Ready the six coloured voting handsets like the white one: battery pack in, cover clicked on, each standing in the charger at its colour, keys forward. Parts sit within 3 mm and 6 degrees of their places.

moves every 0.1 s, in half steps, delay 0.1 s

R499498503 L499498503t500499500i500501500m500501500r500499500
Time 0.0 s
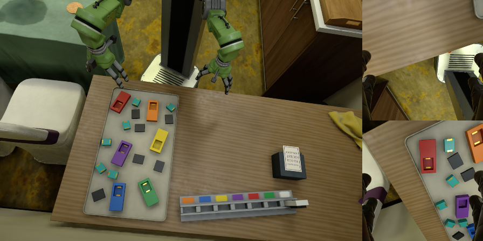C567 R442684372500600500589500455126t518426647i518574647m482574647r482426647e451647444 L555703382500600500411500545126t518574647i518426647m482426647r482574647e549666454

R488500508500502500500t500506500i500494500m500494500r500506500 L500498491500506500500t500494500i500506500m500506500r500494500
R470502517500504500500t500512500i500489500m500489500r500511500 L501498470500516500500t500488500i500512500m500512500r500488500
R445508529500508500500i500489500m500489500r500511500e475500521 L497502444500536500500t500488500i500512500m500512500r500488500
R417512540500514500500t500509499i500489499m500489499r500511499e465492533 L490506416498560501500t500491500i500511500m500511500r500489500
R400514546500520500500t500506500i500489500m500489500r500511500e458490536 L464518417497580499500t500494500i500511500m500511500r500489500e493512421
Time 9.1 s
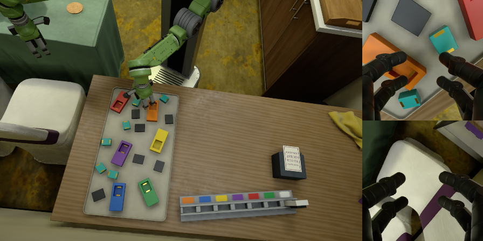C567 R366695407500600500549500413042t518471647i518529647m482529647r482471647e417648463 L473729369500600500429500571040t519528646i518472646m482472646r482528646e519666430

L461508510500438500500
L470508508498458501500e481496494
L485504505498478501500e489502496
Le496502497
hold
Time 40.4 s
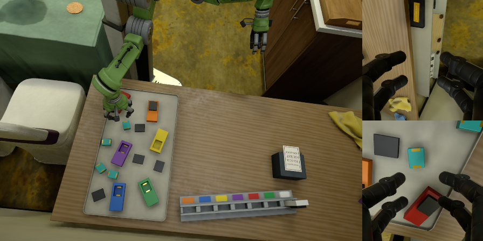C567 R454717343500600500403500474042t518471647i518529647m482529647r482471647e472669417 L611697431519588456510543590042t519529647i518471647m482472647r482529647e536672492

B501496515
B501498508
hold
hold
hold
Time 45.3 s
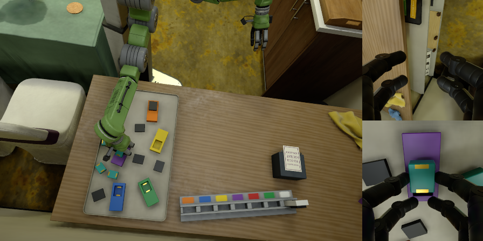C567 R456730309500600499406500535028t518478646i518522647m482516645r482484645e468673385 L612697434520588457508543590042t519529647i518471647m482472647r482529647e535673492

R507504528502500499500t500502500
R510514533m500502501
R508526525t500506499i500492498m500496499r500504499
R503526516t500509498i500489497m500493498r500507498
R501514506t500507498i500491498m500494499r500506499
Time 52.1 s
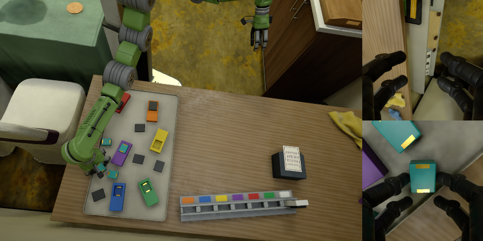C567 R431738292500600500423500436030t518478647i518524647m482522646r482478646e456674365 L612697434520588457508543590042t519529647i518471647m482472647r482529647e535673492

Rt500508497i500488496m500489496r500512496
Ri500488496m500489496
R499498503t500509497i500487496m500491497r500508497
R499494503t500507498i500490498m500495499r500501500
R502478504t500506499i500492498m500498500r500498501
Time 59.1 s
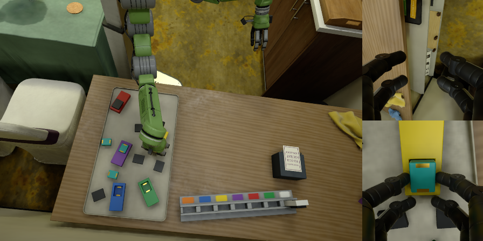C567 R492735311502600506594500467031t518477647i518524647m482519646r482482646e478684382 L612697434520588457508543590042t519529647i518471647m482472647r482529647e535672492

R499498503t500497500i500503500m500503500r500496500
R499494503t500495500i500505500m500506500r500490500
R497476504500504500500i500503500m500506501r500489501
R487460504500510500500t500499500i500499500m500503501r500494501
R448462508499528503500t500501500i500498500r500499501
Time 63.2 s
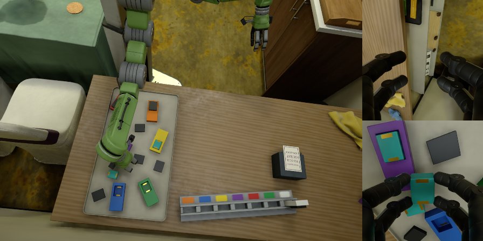C567 R463727289500600501595501468027t518478646i518522646m482522646r482479646e469676365 L611697434520588457508543590042t519529647i518471647m482472647r482529647e535673492

R570500430497406499500
R572506429497412499500
R570510430497422499500
R557510443497444499500
R537506462497466499500
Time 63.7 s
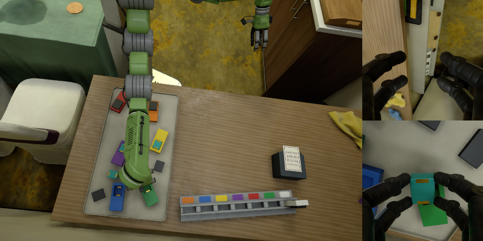C567 R482729271500600501592500539027t518478646i518522646m482522646r482479646e477668348 L612697434520588457508543590042t519529647i518471647m482472647r482529647e535673492

R517504485497484499500
R504500498
hold
hold
hold
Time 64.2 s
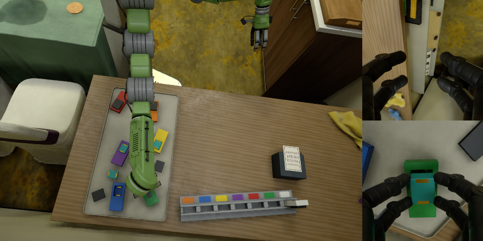C567 R484730269500600500589500546027t518478646i518522646m482522646r482479646e478667346 L611697434520588457508543590042t519529647i518471647m482472647r482529647e535673492

hold
R498508501497500499500e500512500 Le502498499
R498518501497502499500
R496524502
R498518501
R499512503
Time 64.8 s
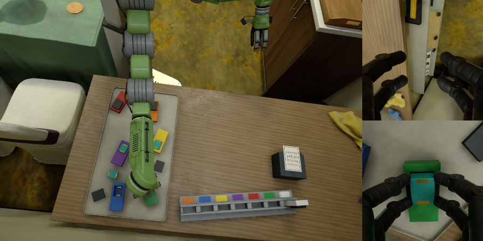C567 R484734268500600499589500545027t518478646i518522646m482522646r482479646e478669346 L611697434520588457508543590042t519529647i518471647m482472647r482529647e535672492

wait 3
R499500503t500505499i500492498m500491498r500509498
Rt500502499i500497499m500497499r500503499
R499498503t500499500i500501500m500501500r500499500
Rt500499500i500501500m500501500r500499500
Rt500498500i500502500m500502500r500498500
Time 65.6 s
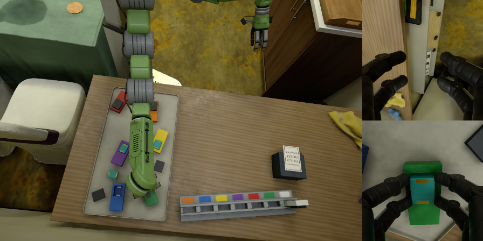C567 R484735268500600499589500545030t518477646i518523646m482523646r482477646e478669346 L612697434520588457508543590042t519529647i518471647m482472647r482529647e535672492

R500492504500498500500t500500499i500499500m500500499r500499500
R498474510500494500500t500497500i500503500m500503500r500497500
R494456519500484500500t500492500i500508500m500508500r500491500
R481462556500452500500t500492501i500509501
R468480594500420500500t500494501m500507501
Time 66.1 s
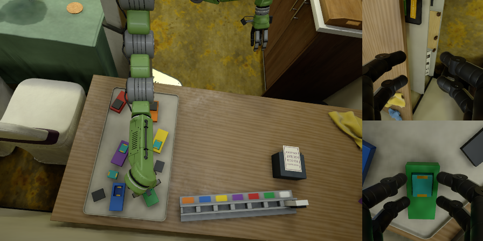C567 R482728273500600499581500559043t518470646i518529646m482529646r482470646e477672351 L612697434520588457508542590042t519529647i518471647m482472647r482529647e535672492

R460498615501402502500
R459506611503404501500i500502500
R467514592503426501500t500499500
R477514562503452501500
R490510534503476501500
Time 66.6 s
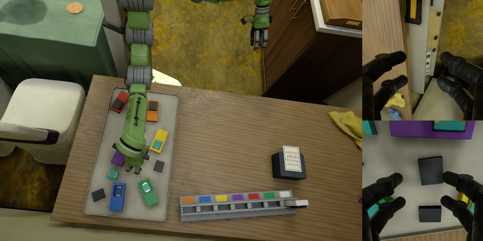C567 R474730298500600498522502597050t518467647i518533647m482533647r482468646e473687373 L611697435520588457508543590042t519529647i518471647m482472647r482529647e535672492

R495504513
hold
R498498501
R498500501
R499516503502500499500
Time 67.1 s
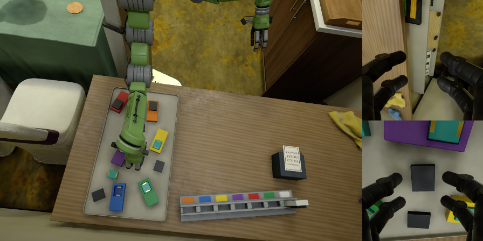C567 R473731299500600499519501598050t518467647i518533647m482533647r482468646e473687374 L612697434520588457508543590042t519529647i518471647m482472647r482529647e535672492

R499534503503500501500t500503500i500497500m500497500r500502500
R497540504i500496499m500495499r500504499
R499536503t500507499i500490498m500490498r500509499
R499522503t500504500i500496500m500496500r500503500
R499510503t500505500i500496501m500497501r500503501
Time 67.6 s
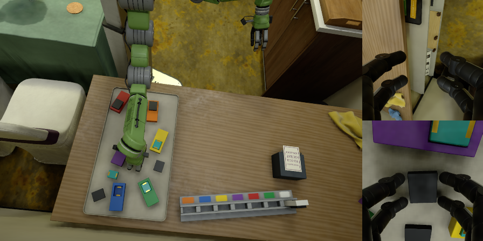C567 R473740299500600501519499598038t518473646i518527646m482527646r482473646e473690375 L612697434520588457508543590042t519529647i518471647m482472647r482529647e535672492

Rt500501500i500499500m500499500r500501500
Rt500504499i500493499m500493499r500507499
Rt500507498i500488497m500487497r500512497
Rt500508498m500488497r500512497
hold
Ri500490497
R499496503
R499478503500506500500
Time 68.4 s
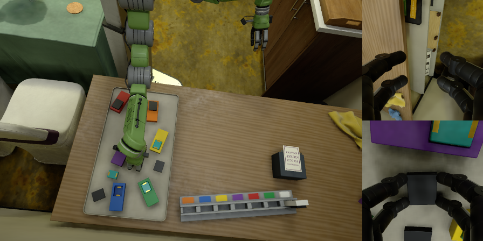C567 R473740299500600501519500598035t518474646i518525646m482525646r482474646e473690375 L612697434520588457508543590042t519529647i518471647m482472647r482529647e535672492

R503458505500518500500
R516448519500550500500
R529450532500582500500
R539466543500598500500
R542484546500602500500
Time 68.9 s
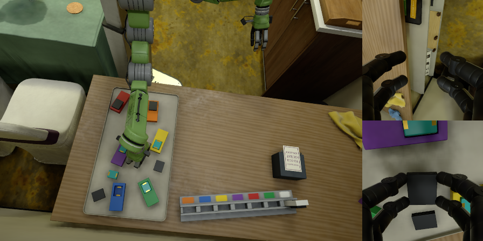C567 R477729303500600500559500581035t518474646i518525646m482525646r482474646e475685379 L611697434520588457508542590042t519529647i518471647m482472647r482529647e535672492

R545496547502604499500
R545502547502604499500
R546504549502602499500
R546506549499596498500
R542506544499576498500
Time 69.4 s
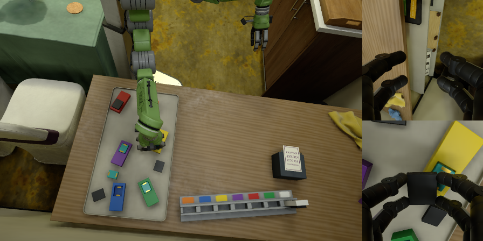C567 R490729315500600500600500500035t518474646i518525646m482525646r482474646e477682391 L612697434520588457508542590042t519529647i518471647m482472647r482529647e535672492

R533506535502554499500e503500525
R519504520502528499500
hold
hold
hold
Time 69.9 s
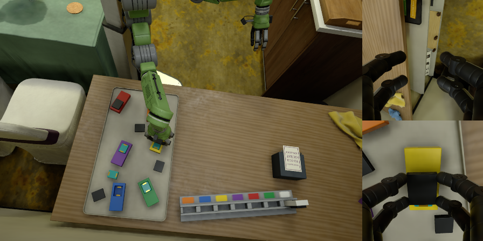C567 R496730321500600500594500467035t518474646i518525646m482525646r482474646e477682395 L612697434520588457508543590042t519529647i518471647m482472647r482529647e535672492

hold
hold
R494500487
R490504474497502499500
R491514473
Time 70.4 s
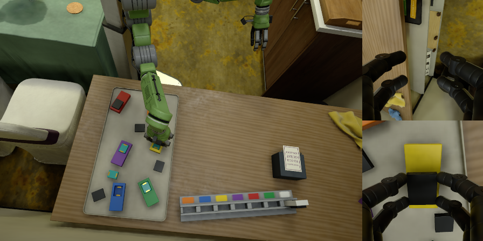C567 R495731319500600500594500467035t518474646i518525646m482525646r482474646e478682393 L612697435520588457508543590042t519529647i518471647m482472647r482529647e535672492

R494524483
R496522493
R497514499
R499510503
R499504503
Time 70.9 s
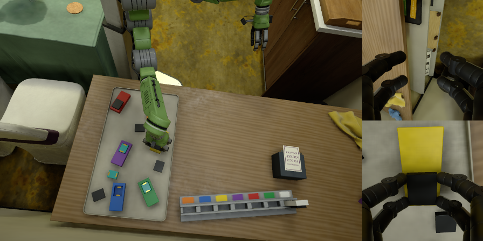C567 R494735316500600499594499466035t518474646i518525646m482525646r482474646e478684391 L612697435520588457508543590042t519529647i518471647m482472647r482529647e535672492

R499496503
R499486503
R499486503
hold
R497496504
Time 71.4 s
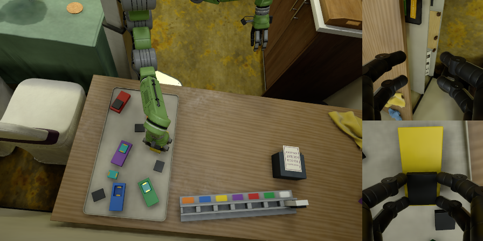C567 R494733316500600499594500466035t518474646i518525646m482525646r482474646e478683391 L612697434520588457508543590042t519529647i518471647m482472647r482529647e535673492

hold
hold
hold
R500504500t500504499i500495499m500495499r500506499
R499508503t500499500i500499500m500499500r500501500
R499506503i500501500m500501500r500499500
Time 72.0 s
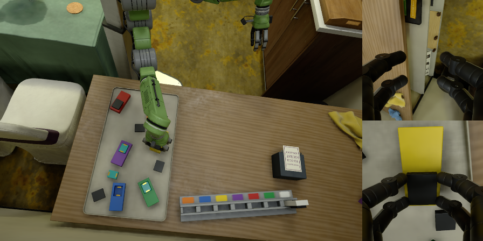C567 R494734316500600499594500466036t518473646i518526646m482525646r482473646e478683391 L612697434520588457508543590042t519529647i518471647m482472647r482529647e535672492

Rt500498500i500501500m500502500r500498500
Rt500498500i500502500m500502500r500498500
Rt500497500i500503500m500503500r500497500
R499496503t500497500i500503500m500503500
R499492503500502500500i500503500m500503500
R497476504500506500500t500498500i500504500m500504500r500498500
R491464509500514500500t500498500r500498500
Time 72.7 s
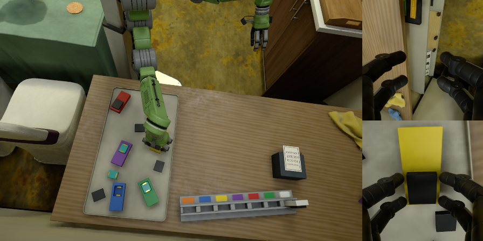C567 R494734316500600499594500465045t518469646i518530646m482530646r482469646e478683391 L612697434520588457508543590042t519529647i518471647m482472647r482529647e535672492

R471464527500542500500
R451476546502572499500
R442488555502588499500
R444498554500592500500
R444506554501592502500e489494554
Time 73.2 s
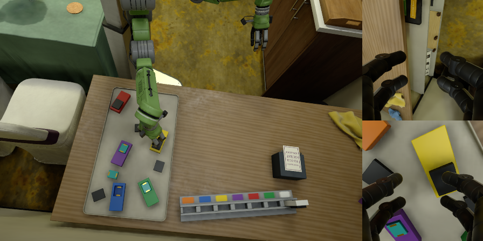C567 R484727325501600499562499421049t518467646i518532646m482532646r482468646e474678403 L611697434520588457508543590042t519529647i518471647m482472647r482529647e535672492

R446510553503586501500e493498550
R455512544503566501500
R465512533501544502500
R478506519500522500500
hold
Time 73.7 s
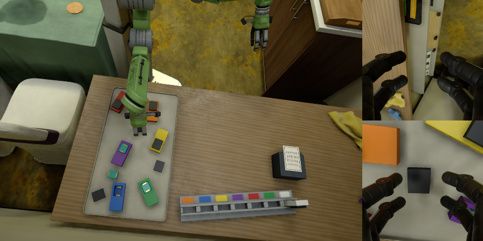C567 R472730336500600500506500400049t518467646i518532646m482532646r482468646e473678413 L612697434520588457508543590042t519529647i518471647m482472647r482529647e535672492

hold
hold
hold
R498500501
hold
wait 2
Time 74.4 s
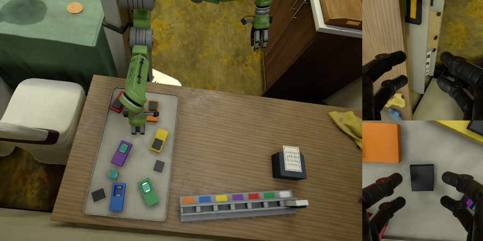C567 R472730337500600500505500400049t518467646i518532646m482532646r482468646e473678413 L612697434520588457508543590042t519529647i518471647m482472647r482529647e535672492

R496518502
R496538502500498500500t500502500i500498500m500497500r500502500
R496546502t500503500i500496500m500496500r500504500
R498540501t500506499i500491499m500491499r500509499
R498526501t500504500i500497500m500497500r500503500
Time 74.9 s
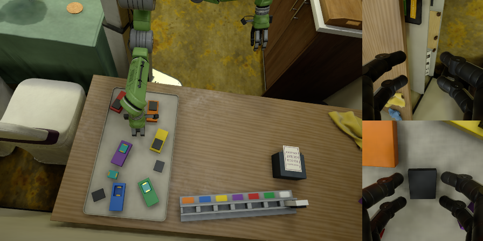C567 R472739337500600500506500400043t518470646i518529646m482529646r482471646e473681413 L612697434520588457508543590042t519529647i518471647m482472647r482529647e535672492

R499510503t500504500i500496500m500496500r500504500
R499502503t500500501i500499500
Rt500504499i500494499m500493499r500507499
Rt500507498i500489497m500488497r500512497
Rt500508498i500488497m500487497r500512497
Rr500512497
